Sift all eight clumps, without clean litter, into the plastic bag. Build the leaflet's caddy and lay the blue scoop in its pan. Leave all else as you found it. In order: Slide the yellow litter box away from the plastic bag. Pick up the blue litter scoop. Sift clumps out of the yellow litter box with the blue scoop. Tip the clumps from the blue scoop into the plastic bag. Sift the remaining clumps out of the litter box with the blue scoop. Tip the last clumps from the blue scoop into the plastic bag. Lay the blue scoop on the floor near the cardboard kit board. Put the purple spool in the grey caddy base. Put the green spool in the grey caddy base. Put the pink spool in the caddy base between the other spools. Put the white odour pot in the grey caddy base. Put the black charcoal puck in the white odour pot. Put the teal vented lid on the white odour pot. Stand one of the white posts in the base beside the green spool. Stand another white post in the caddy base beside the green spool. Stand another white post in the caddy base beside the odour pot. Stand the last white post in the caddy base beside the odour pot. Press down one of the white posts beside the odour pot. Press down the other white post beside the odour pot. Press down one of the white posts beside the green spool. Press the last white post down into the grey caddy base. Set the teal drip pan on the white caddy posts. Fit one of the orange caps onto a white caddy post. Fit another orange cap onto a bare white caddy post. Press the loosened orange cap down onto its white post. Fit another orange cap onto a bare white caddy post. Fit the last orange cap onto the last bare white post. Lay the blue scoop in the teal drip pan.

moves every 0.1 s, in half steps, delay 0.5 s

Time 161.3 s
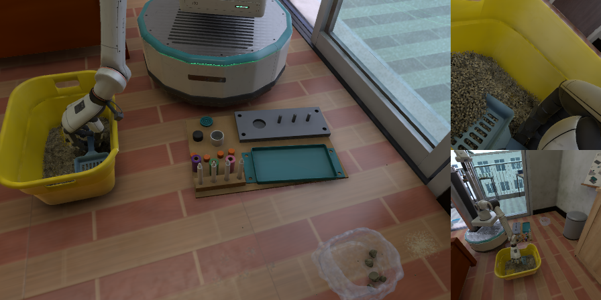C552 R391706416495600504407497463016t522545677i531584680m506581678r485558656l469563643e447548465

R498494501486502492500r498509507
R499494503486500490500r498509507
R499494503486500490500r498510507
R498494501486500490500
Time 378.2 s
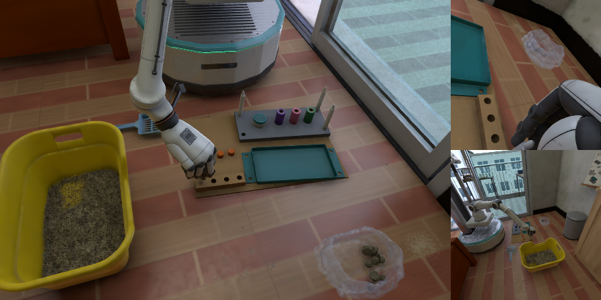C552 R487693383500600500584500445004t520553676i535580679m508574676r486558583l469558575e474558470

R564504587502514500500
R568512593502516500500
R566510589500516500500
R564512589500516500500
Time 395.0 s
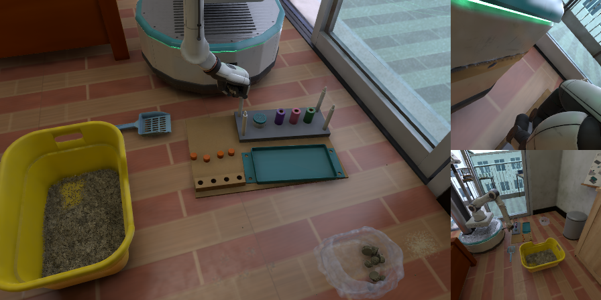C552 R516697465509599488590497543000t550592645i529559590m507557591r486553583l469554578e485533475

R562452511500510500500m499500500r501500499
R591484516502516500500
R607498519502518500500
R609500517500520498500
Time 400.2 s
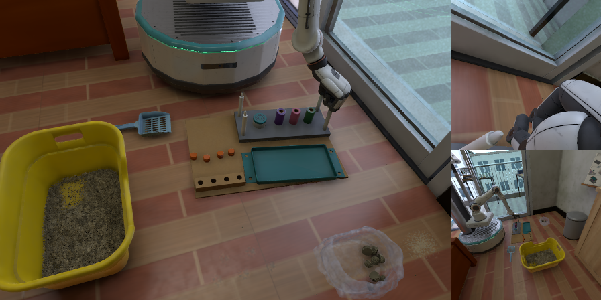C552 R604696454497599486592497461000t550592645i529559590m507557589r486553581l468554578e551535496

R487530511
R489518512r499500505
R492504508m500499503
R494488504
R498464502
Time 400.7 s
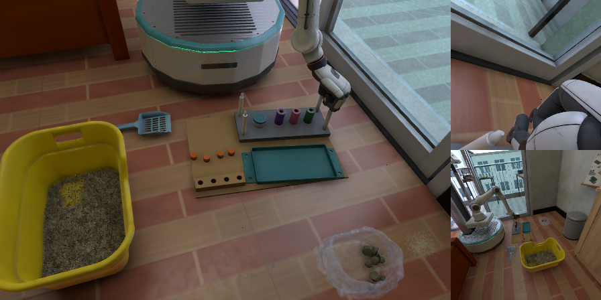C552 R604696454497599484592496461000t550592645i529559590m508557589r486554581l468554578e551535496

R500438500m500500499r500500499
R500426500m500501498r500500498
R500426502m500501498
R500442502r500500498
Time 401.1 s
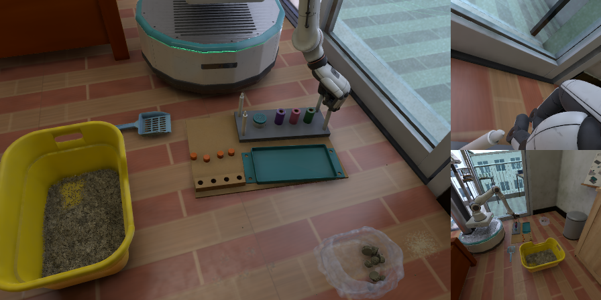C552 R603695455495599488592499461000t550592645i529559590m508557593r486554586l468554578e550534496

R500460500m500500499
R500482500
R500494502
hold
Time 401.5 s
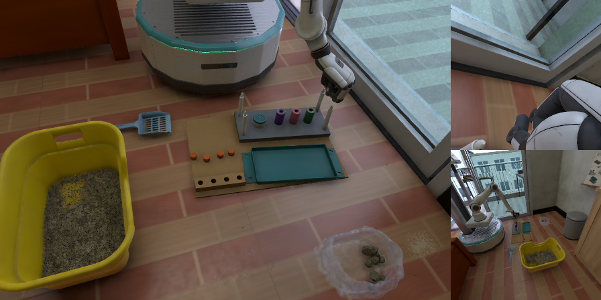C552 R603683455496599488592499460000t550592645i529559590m508557592r486554585l468554578e547525499

R500498500
R500500500
R498514500
R496532500
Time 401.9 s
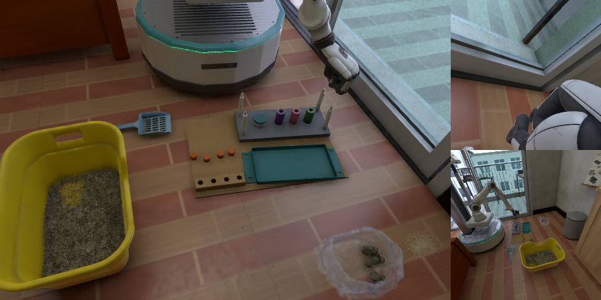C552 R603676455495599489592500461000t550592645i529559590m508557591r486554583l468554578e544518502

R494552504
R492564506
R492560506
R494544504
R496530502
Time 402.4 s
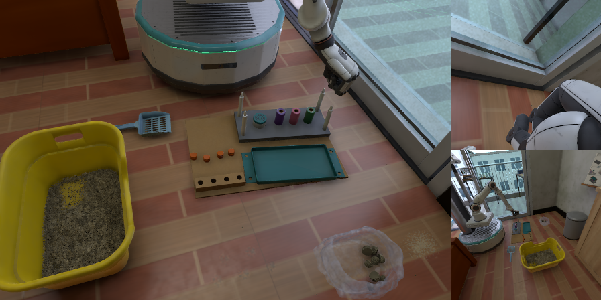C552 R603678455495599489592500460000t550592645i529559590m508557591r486554583l468554578e544519502

R498524502
R500520500
R504516498
R506514496
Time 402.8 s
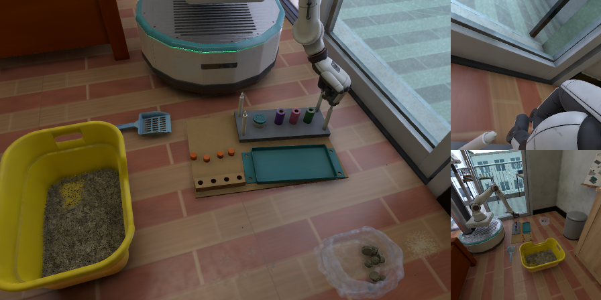C552 R601691456495599489592500461000t550592645i529559590m508557591r486554583l468554578e548528498

R506514496
R502512498
R498512502
Rr500500501
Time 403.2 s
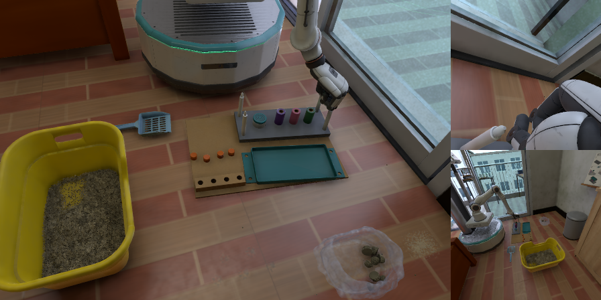C552 R602695456496599488592499461000t550592645i529559590m508557590r486554583l468554578e549533496

hold
R496514506m500500501
R494520508
R492528510
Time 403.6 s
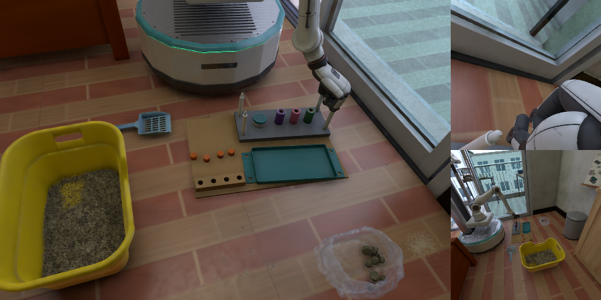C552 R603696454496599487592498461000t550592645i529559590m508557590r486554583l468554578e550534496

R490532510m501500502
R490530510
hold
R490528510
R490528510r499500500
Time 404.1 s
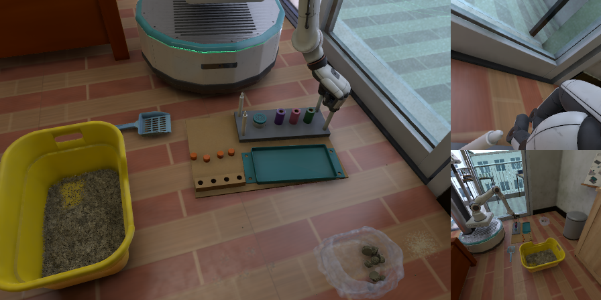C552 R603697455496599487592498461000t550592645i529559590m507557590r486553583l469554578e550535496

hold
Rr498500500
R488532509
R488536509
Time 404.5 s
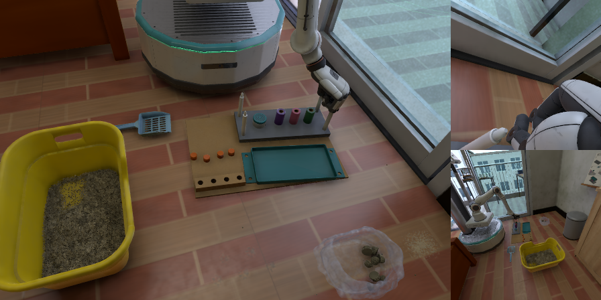C552 R603697454498599486592497461000t550592645i529559590m508557590r487554583l469554578e551536495

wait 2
R488520509r499500501
R490506510m500501503
R494486506
R496464502
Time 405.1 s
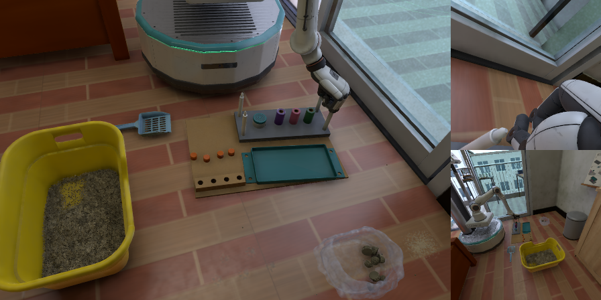C552 R604698454498599485592496461000t550592645i529559590m508557590r486554583l469554578e551537495

R498428498
R488412497502504500500m500500499r501500499
R452434494502510500500m500499498
R412472490502518502500
